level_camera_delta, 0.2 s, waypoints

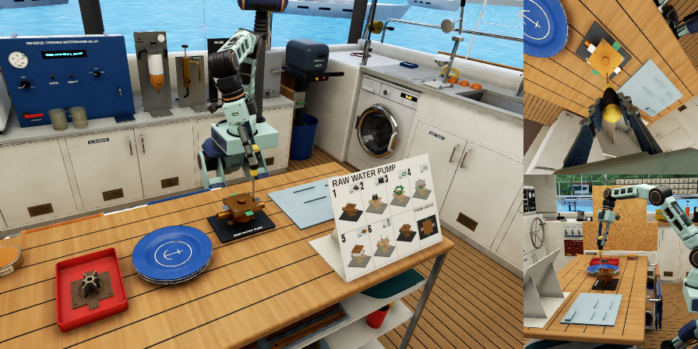R -4 469 927, 32 95 -4, 12 0 99, 32. Base. Camera 745, 2 50 87, 100 -5 0

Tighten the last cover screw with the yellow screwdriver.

R512500496501500502468 B500500500
